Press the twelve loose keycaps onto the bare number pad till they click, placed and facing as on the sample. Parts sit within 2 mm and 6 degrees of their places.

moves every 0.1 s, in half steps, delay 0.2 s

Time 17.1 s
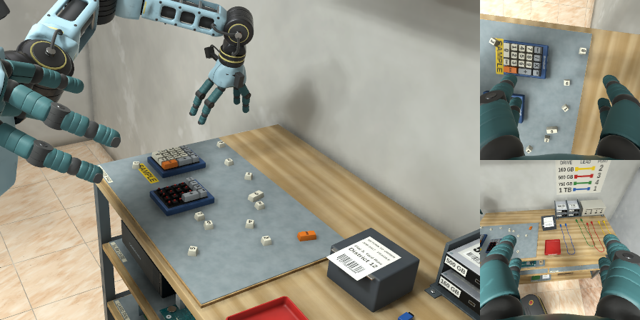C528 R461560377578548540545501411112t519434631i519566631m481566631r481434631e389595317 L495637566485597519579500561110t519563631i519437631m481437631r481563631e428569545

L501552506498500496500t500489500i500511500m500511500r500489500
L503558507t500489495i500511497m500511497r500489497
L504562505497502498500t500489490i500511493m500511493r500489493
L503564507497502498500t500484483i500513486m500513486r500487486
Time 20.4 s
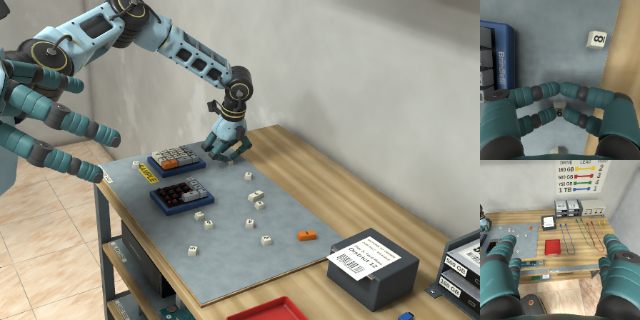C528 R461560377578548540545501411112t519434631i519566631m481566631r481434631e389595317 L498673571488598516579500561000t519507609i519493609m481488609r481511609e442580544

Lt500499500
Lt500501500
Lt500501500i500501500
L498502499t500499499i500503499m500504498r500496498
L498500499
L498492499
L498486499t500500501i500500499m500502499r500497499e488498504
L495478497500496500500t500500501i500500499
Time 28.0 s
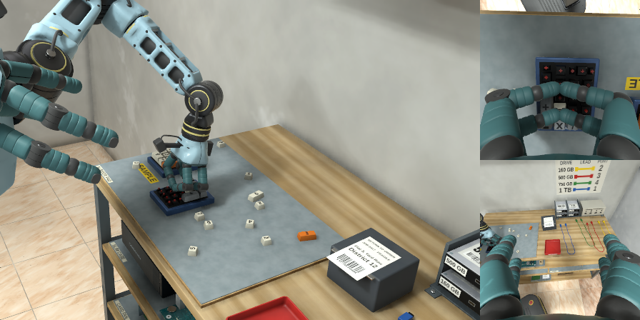C528 R461560376579547540545501411112t519434631i519566631m481566631r481434631e389595317 L474667518479597487447500585000t519506609i519493610m481494606r481506606e429569545

Lm500500503r500500503
Lm500500504r500500504
hold
Lm500499505r500500505
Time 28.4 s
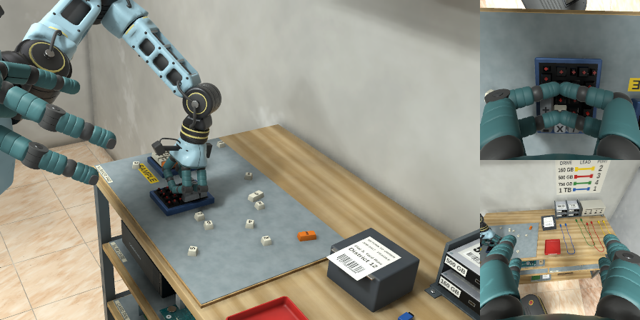C528 R461560376579547540545501411112t519434631i519566631m481566631r481434631e389595317 L474668518480597488447500585000t519506609i519493609m481494603r481506603e429569545

Lr500501505
L496514502t500499499
L496502502i500502498m500498505
L496486502r500502505e486500503
L491470506499502504500t500499499
L473470525499510502500t500502499i500499499m500496503r500504503
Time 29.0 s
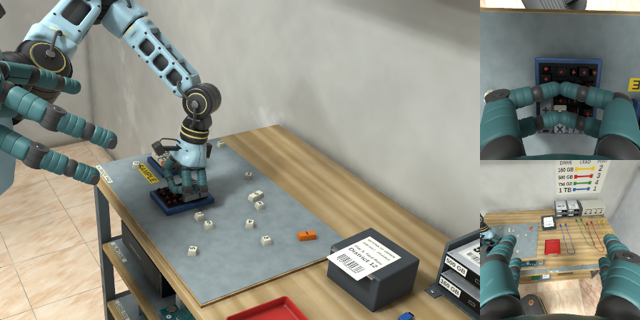C528 R461561376579547540545501411112t519434631i519566631m481566631r481434631e389595317 L474668518480597487447500585000t519506609i519493609m481494603r481506603e429569545

L449480550500520500500t500507500i500493500m500492502r500508502
L423492578501530498500t500511501i500490501m500490502r500510502
L405500600502536497500m500492501e414464487
L396502613503540495500t500505500e408466483
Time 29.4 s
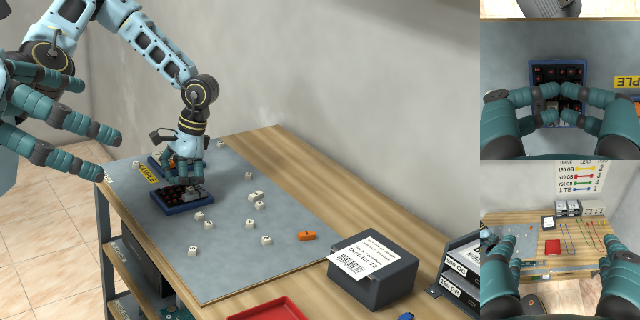C528 R462560377578548540545501411112t519434631i519566631m481566631r481434631e389595317 L471664522478597488451500587000t519508608i519492608m481490608r481510608e423566545

L393504618502542494500i500498500m500499500r500501500e407474480
L392514615502542494500e435466475
L398524610502540497500e474460475
L421528587502532497500m500501500e506462480
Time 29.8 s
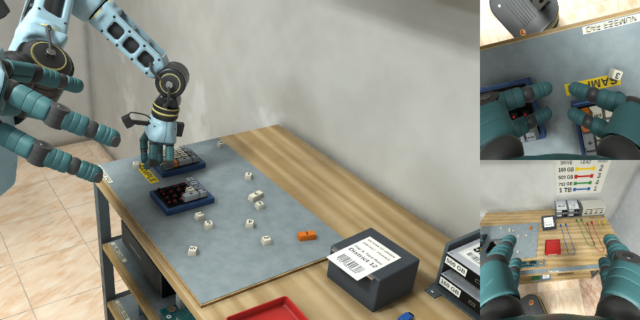C528 R461560377578548540545501411112t519434631i519566631m481566631r481434631e389595317 L455664540479598494472500596017t519517609i519484610m481482609r481517609e408560542

L446524562504522498500e518470488
L472516534t500499500m500501500r500499500e514482493
L485508514503506499500
hold
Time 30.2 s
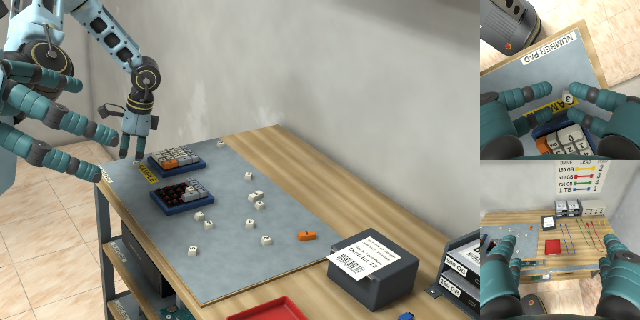C528 R461560377578548540545501411112t519434631i519566631m481566631r481434631e389595317 L440667556481598498492501600017t519517609i519484609m481483609r481517609e406555539

hold
L498502499
L498504499
L500512500
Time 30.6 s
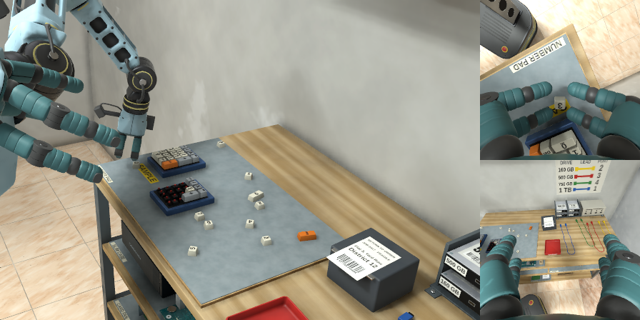C528 R461560377578548540545501411112t519434631i519566631m481566631r481434631e389595317 L439668557481598499494500600016t519516609i519484609m481484609r481516609e407554539

L500520500e519500504
L501528498e530502506
L498528499t500495500i500505500m500505500r500495500e531500504
L498522499e522502503
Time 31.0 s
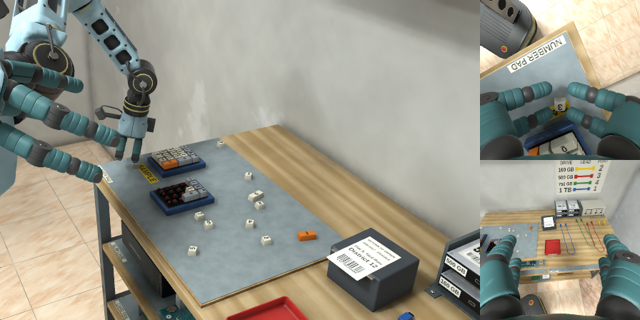C528 R461560377578548540545501411112t519434631i519566631m481566631r481434631e389595317 L439670557481598499494500600016t519516609i519484609m481484609r481516609e408555539

Lt500495500i500505500m500505500r500495500
Lt500495500i500505500m500505500r500495500
Lt500495500i500505500m500499500r500501500
Lt500495500i500505500m500499500r500501500
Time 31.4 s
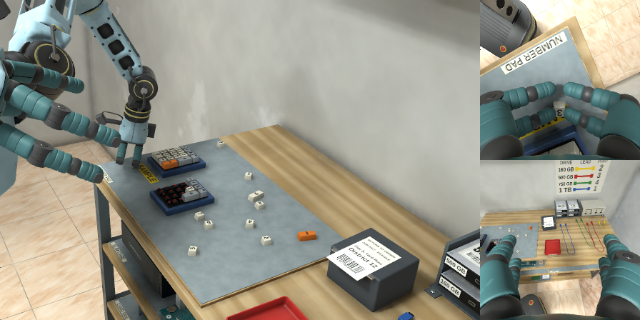C528 R462560377578548540545501411112t519434631i519566631m481566631r481434631e389595317 L439673557481598499494500600007t519511609i519488609m481488609r481512609e413555540

Lt500496500i500505500
Lt500500499i500501498m500503498r500496498
Lt500500499i500501498m500504499
hold
Lt500499499i500502498m500504498r500496498
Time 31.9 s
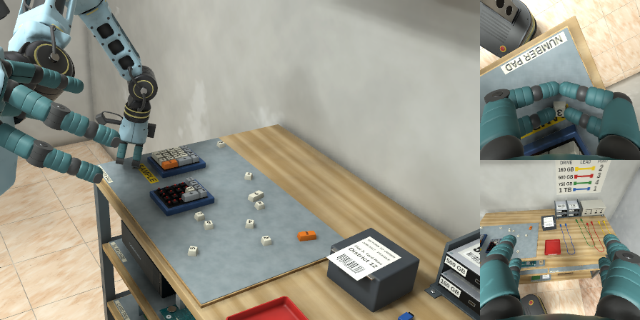C528 R461560377578548540545501411112t519434631i519566631m481566631r481434631e389595317 L439673557481598499494500600000t519506609i519493610m481487609r481512609e413555540

Lt500499499i500503498m500505498r500495498
hold
L497502501t500500499i500501499m500502499r500497499
L497498501
L497492501
L498486499e500482490
L500482493500498500500m500502499e506476487
L505478486500496500500e508472484
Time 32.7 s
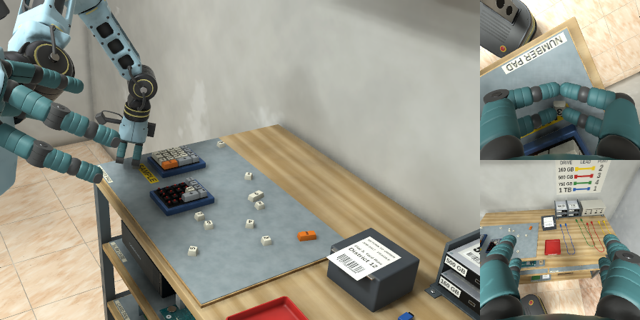C528 R461560377578548540545501411112t519434631i519566631m481566631r481434631e389595317 L439673557481598499494500600000t519507608i519493608m481489609r481510609e412555540

L510480478500492500500e507476486
L515482471500490500500
L519484465500488500500
L521486461500488500500
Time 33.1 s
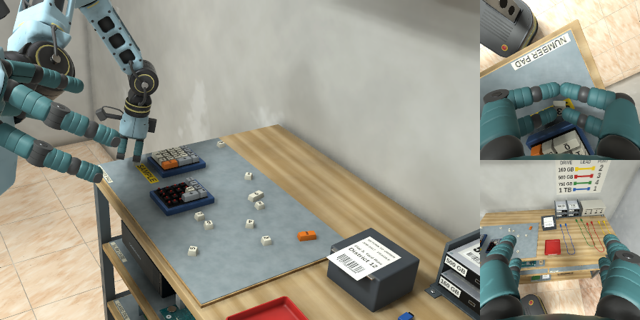C528 R461560377579548540545501411112t519434631i519566631m481566631r481434631e389595317 L440669556481598499492499600000t519507608i519493608m481489609r481510609e414551538

L524488458498488499500
L524488458498488499500
L524488458498488499500
L523488460500486500500
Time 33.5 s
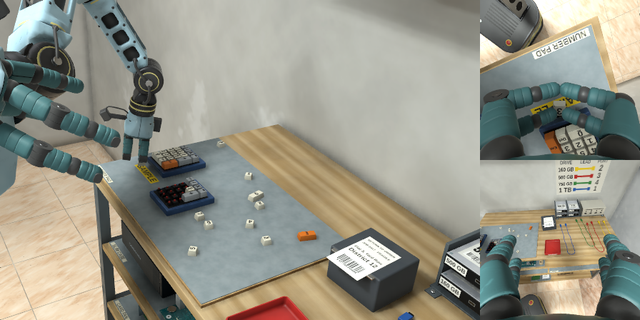C528 R461560377579548540545501411112t519434631i519566631m481566631r481434631e389595317 L444666549481598498485499599000t519507608i519493608m481489609r481510609e416548536

L524488458500486500500
L524490458500486500500
L524492458498488499500
L524496458498488499500e507498497
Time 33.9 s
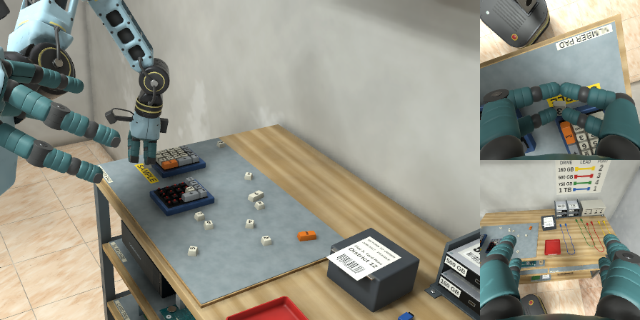C528 R461560377579548540545501411112t519434631i519566631m481566631r481434631e389595317 L448664542481598497478499597000t519507608i519493608m481489609r481510609e419546535

L524498458498488499500e508500498
L524500458500486500500e513502499
L524502458500486500500e514502500
L523502455498486499500e509506504
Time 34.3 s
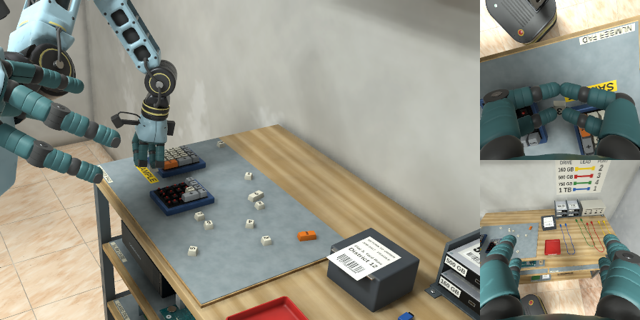C528 R461560376578548540545501411112t519434631i519566631m481566631r481434631e389595317 L453663535482598495470499596000t519507608i519493608m481489609r481510609e421546534

L525502456498486499500e509508504
L524500458498486499500e512506503
L523502460500488500500e516504501
L523502460500488500500
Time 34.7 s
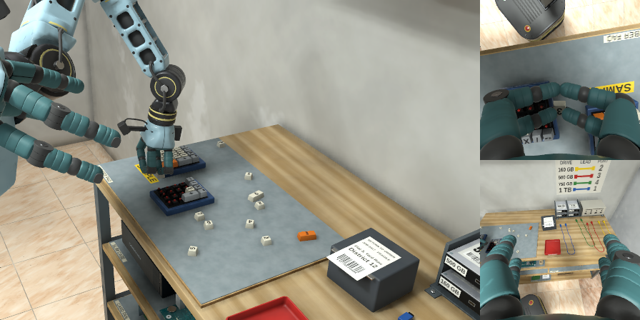C528 R462560376578548540545501411112t519434631i519566631m481566631r481434631e389595317 L458662528482598493462499593000t519507608i519493608m481489609r481510609e424547535

L524502461500488500500
L523504460498488499500
L521504461498488499500
L519506465498490499500
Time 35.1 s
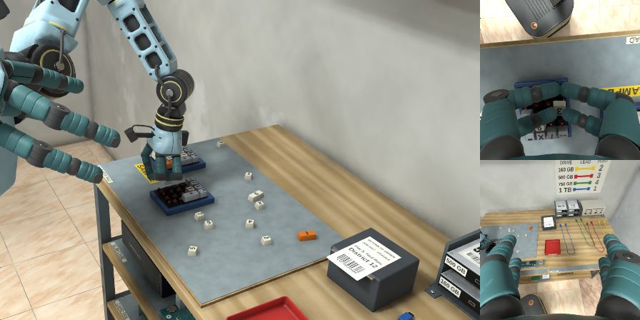C528 R461560376578548540545501411112t519434631i519566631m481566631r481434631e389595317 L462663521482598492456499590000t519507608i519493608m481489609r481510609e428548535

L516506472500492500500
L511506481501494498500
L505506489
hold
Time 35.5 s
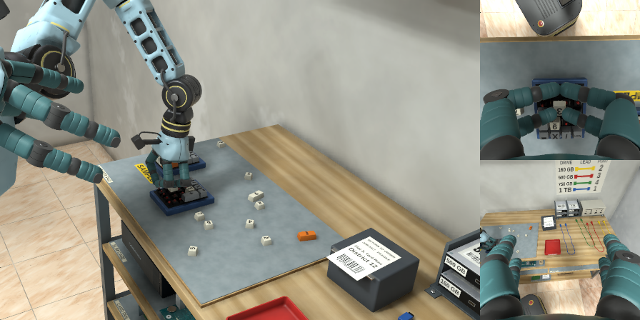C528 R461560377578548540545501411112t519434631i519566631m481566631r481434631e389595317 L466663515483598491450499587000t519507608i519493608m481489609r481510609e432549535

hold
hold
L498504499
L498506499
L498512499
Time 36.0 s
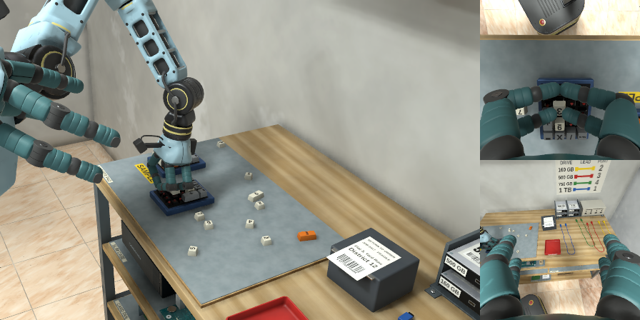C528 R461560377578548540545501411112t519434631i519566631m481566631r481434631e389595317 L467664514483598491449499586000t519507608i519493608m481489609r481510609e433550535

L497514501
L497516501
L497514501t500499501
Lt500501501i500499500m500501499r500500499
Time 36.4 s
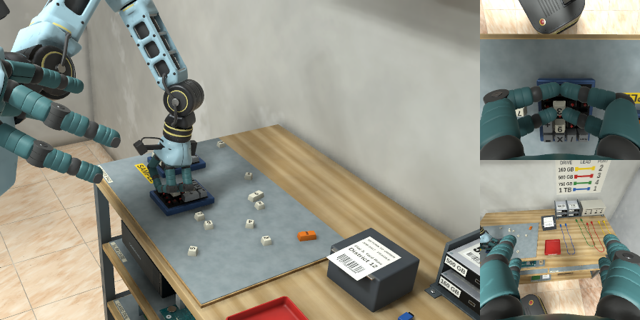C528 R461560376578548540545501411112t519434631i519566631m481566631r481434631e389595317 L467665514483598491449499586000t519507608i519493608m481489609r481510609e434550535

Lt500505501i500495501m500499500r500502500
Lt500507500i500493501m500497500r500504500
hold
Lt500504500
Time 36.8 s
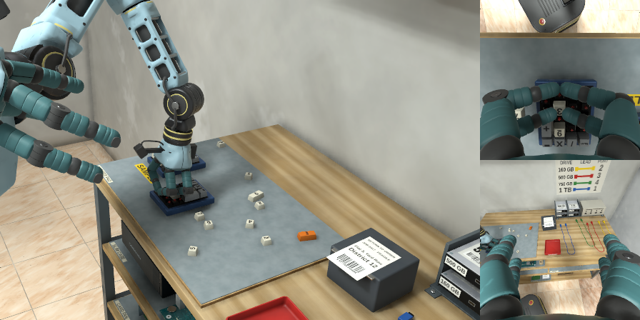C528 R461560377578548540545501411112t519434631i519566631m481566631r481434631e389595317 L467667514483598491449499586000t519508609i519492608m481489608r481511609e435551535

L498500499
L498494499498500503500
L498488499495500507500
hold
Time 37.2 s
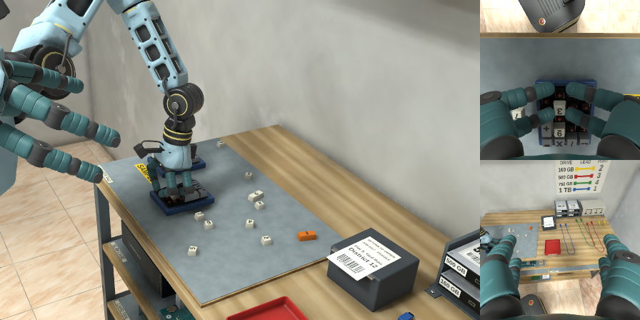C528 R461560377578548540545501411112t519434631i519566631m481566631r481434631e389595317 L467667514483598491449499586012t519514609i519486609m481486609r481514609e435551535

hold
hold
hold
L496500499499500502500t500495500i500505500m500505500r500495500
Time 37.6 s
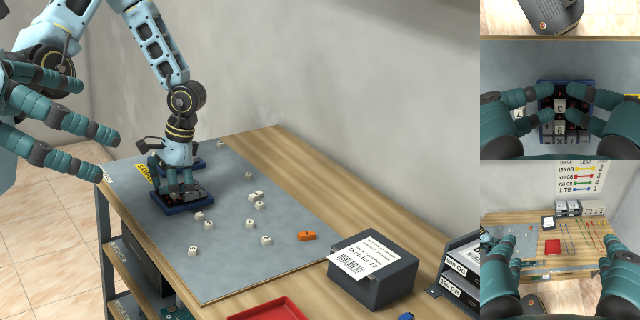C528 R461560377578548540545501411112t519434631i519566631m481566631r481434631e389595317 L467665514480597489449499586013t519515609i519486609m481486609r481514609e434552536

L494500498498500503500
L492500497497500505500i500505500r500495500
L495502497497500505500t500495500i500505500m500505500r500495500
L495508497t500495500i500505500m500505500r500495500
L497514498t500495500i500505500r500495500
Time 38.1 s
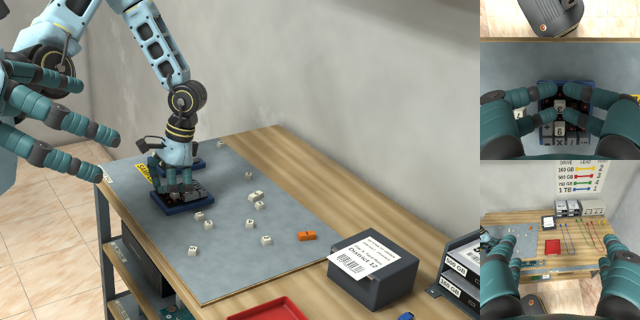C528 R461560377578548540545501411112t519434631i519566631m481566631r481434631e389595317 L467665514479597488449500586004t519510609i519490609m481490609r481510609e434552536

L496522499t500499499i500502498m500502499r500498499
L496524499t500498498i500503497m500503498r500497498
L494528498t500498498i500504497
L496528499t500498499
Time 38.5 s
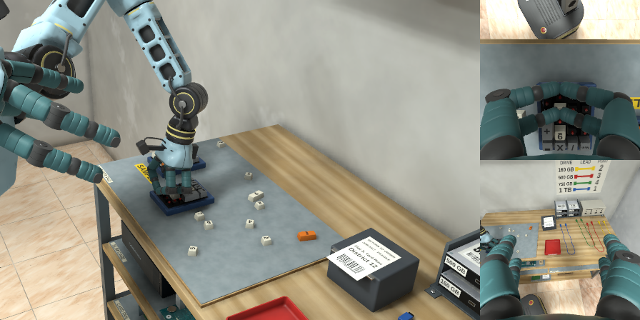C528 R461560376578548540545501411112t519434631i519566631m481566631r481434631e389595317 L466666513478597487449500586000t519506609i519493610m481494608r481506608e435553536

L496526499i500503499m500502502
Lm500501503r500499503
Lt500499499m500501503
Lm500500503
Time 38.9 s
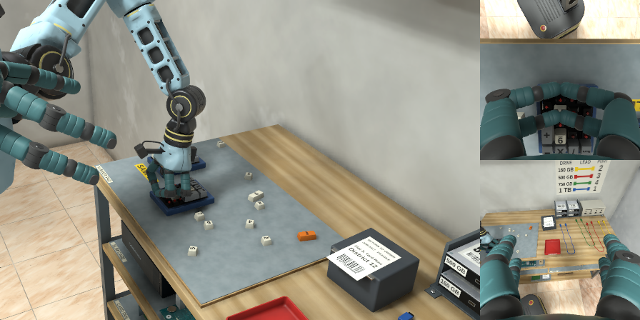C528 R461560376579547540545501411112t519434631i519566631m481566631r481434631e389595317 L466668513479597488449500586000t519506609i519494609m481494604r481506604e436554536

Lr500500504
L497520501i500502498m500500504
L497512501m500500504
L497502501t500499499m500499504r500501504
L497486501
L504472498r500502504e477490501
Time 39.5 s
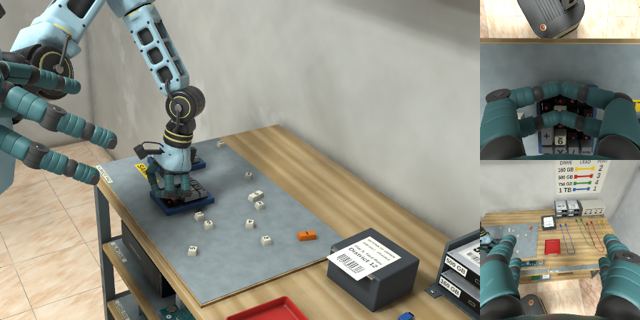C528 R461561376579547540545501411112t519434631i519566631m481566631r481434631e389595317 L466668513479597488449500586000t519507609i519494609m481494603r481506603e436553536

L527470489499504502500t500502500i500499499m500497503r500504503
L556480478500508500500t500507501i500493500m500492502r500508502
L591494465501512498500t500510500i500489500m500490501r500511501
L620500456501514498500t500508500m500491501
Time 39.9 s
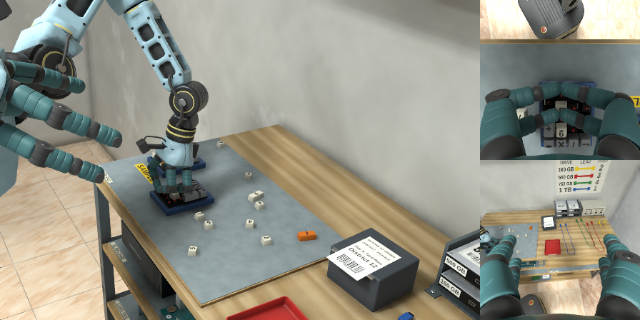C528 R462560377578548540545501411112t519434631i519566631m481566631r481434631e389595317 L467664513478597487449500586000t519507609i519494609m481492607r481508608e434552536

L635504452501516496500i500494500m500495500r500505500
L639502449502516494500m500499500r500501500
L637502448502516494500
L637500448502516494500
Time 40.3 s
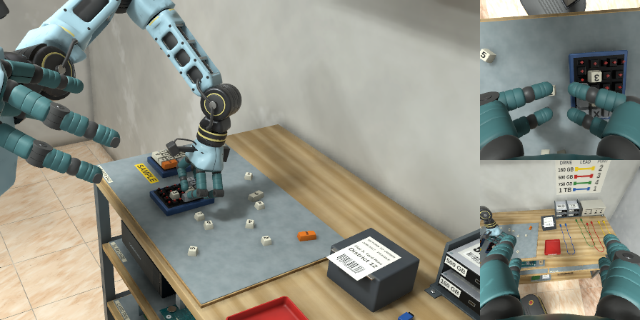C528 R462560376578548540545501411112t519434631i519566631m481566631r481434631e389595317 L486663506477597490456499590016t519516609i519484609m481483609r481517609e445562538

L638502451502516494500
L638506454501516491500i500501500r500499500e569690438
L636518453503516492500t500499500m500501500e578662400
L629526450503516492500
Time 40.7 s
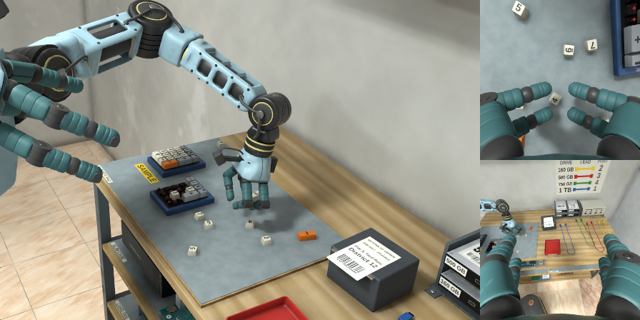C528 R461560376579548540545501411112t519434631i519566631m481566631r481434631e389595317 L510663498478597492466500594018t519517609i519483609m481483609r481517609e457587536

L599528454505514493500
L567522466
L533514484503506495500
hold
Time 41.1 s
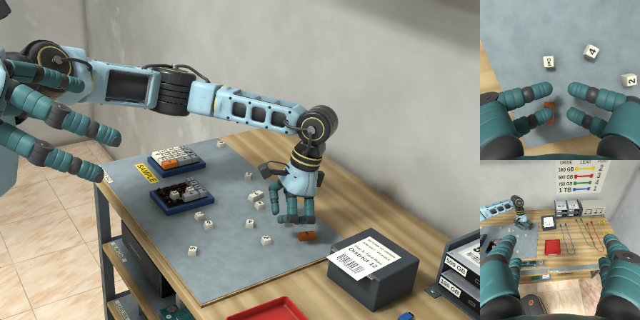C528 R462560377578548540545501411112t519434631i519566631m481566631r481434631e389595317 L532667491479598494474501597016t519516609i519484609m481484609r481516609e470610518

hold
L500502500
hold
hold
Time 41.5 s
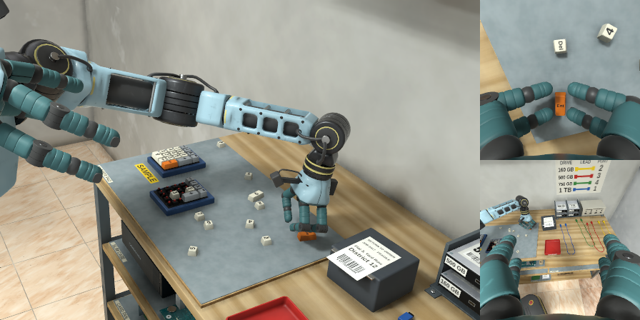C528 R461560377579548540545501411112t519434631i519566631m481566631r481434631e389595317 L536668489480598495477500597016t519516609i519484609m481484609r481516609e473611513

L500510500
L499518502
L499526502
L499526502t500495500i500505500m500505500r500495500
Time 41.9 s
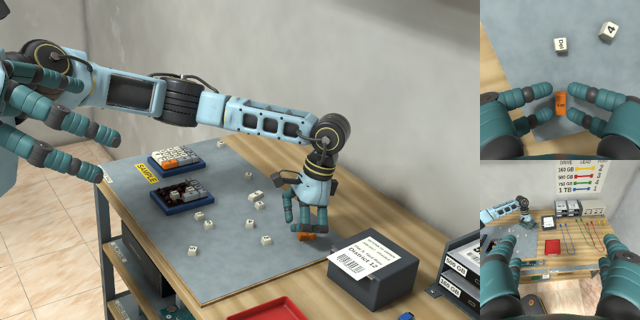C528 R462560376578548540545501411112t519434631i519566631m481566631r481434631e389595317 L537669489481598496477500597016t519516609i519484609m481484609r481516609e473612513

L498520499
hold
Lt500495500i500505500m500505500r500495500
Lt500495500i500505500m500499500r500501500
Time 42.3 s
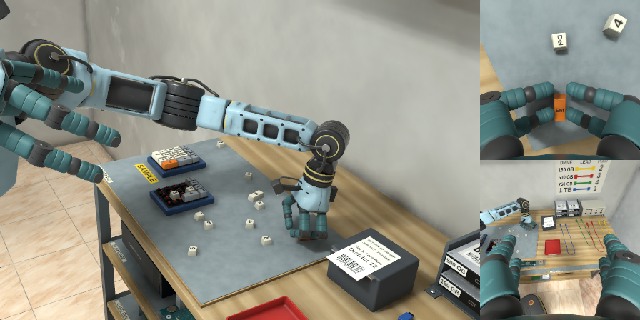C528 R462560377578548540545501411112t519434631i519566631m481566631r481434631e389595317 L537673489481598495477500597010t519513609i519487609m481487609r481513609e474613511

Li500505500m500499500r500501500
Lt500496500i500505500
Lt500500499i500501499m500502499r500498499
L497502501t500499499i500502498m500505498r500495498
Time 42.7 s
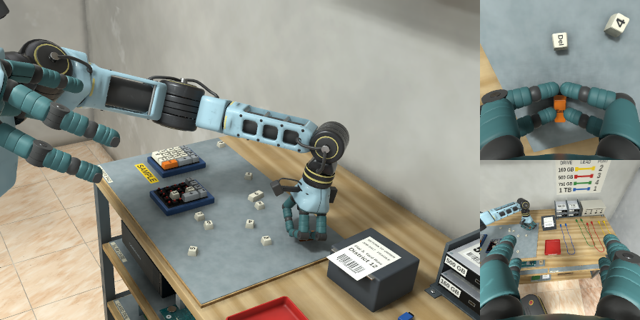C528 R461560377578548540545501411112t519434631i519566631m481566631r481434631e389595317 L537673489481598496477500597000t519507609i519492609m481488609r481513609e473613511

Lt500500499i500500498m500503499r500497499
hold
Lr500498499
Lt500499499i500502499m500503499r500497499
Li500503498m500504498r500496498
hold
L498500499t500500499i500501500m500502499r500498499
L498498499t500501500
L497492501t500500501
L497486501t500499500
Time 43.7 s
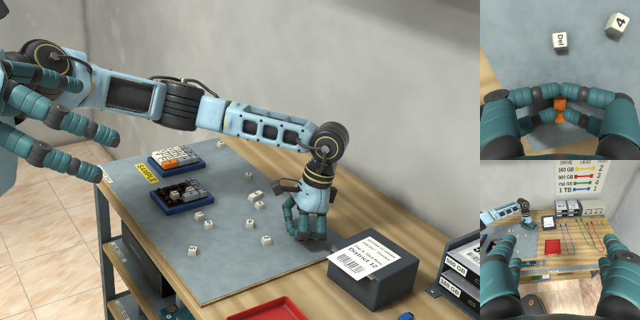C528 R461560376578548540545501411112t519434631i519566631m481566631r481434631e389595317 L537673489481598496477500597000t519507608i519493608m481489608r481511608e473613511

L494480501500504500500t500498499i500502498m500503498r500496498
L489476502500508500500m500504498
L484478506500516500500t500499499i500501499m500503499r500497499
L479480510500520500500t500499500m500502499r500498499
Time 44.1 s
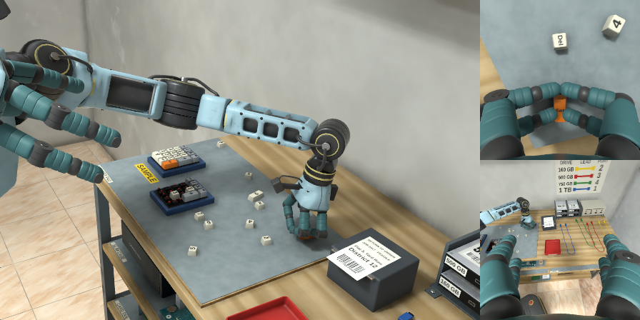C528 R462560377578548540545501411112t519434631i519566631m481566631r481434631e389595317 L537671489481598496477500597000t519507608i519493608m481489608r481511608e473612512

L473482511500526500500
L469482513500530500500
L468484515500534500500
L468484515500534500500
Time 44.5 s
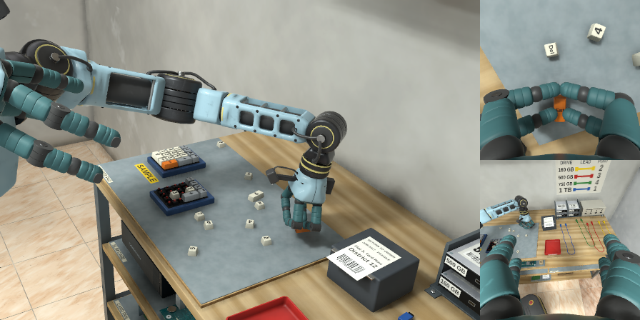C528 R461560377578548540545501411112t519434631i519566631m481566631r481434631e389595317 L534667490481598498488500599000t519507608i519493608m481489609r481511609e472611516

L468484515500534500500
L468484515499534502500
L468486515501534503500
L468490515501534503500
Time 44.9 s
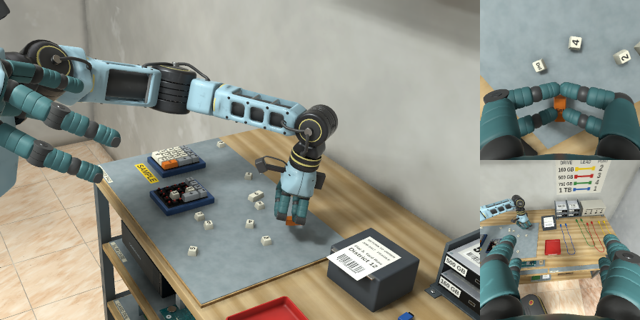C528 R461560377578548540545501411112t519434631i519566631m481566631r481434631e389595317 L529665493481598502508500600000t519507608i519493608m481489609r481511609e469608522

L469494513500534500500
L471498514500532500500
L472500512500530500500
L474500514500530500500
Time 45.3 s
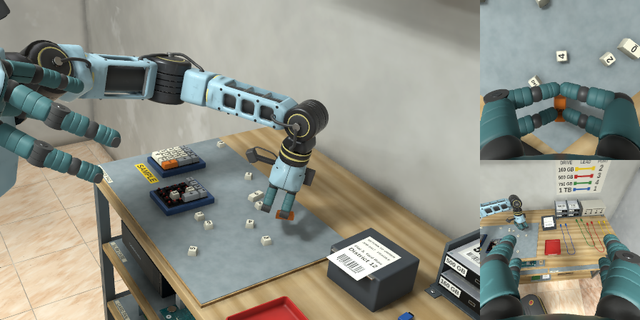C528 R462560377578548540545501411112t519434631i519566631m481566631r481434631e389595317 L524663495482598506528499596000t519507608i519493608m481489609r481511609e466604526

L475500512500528500500
L476500510499526502500
L479500510499524502500
L479500510499524502500
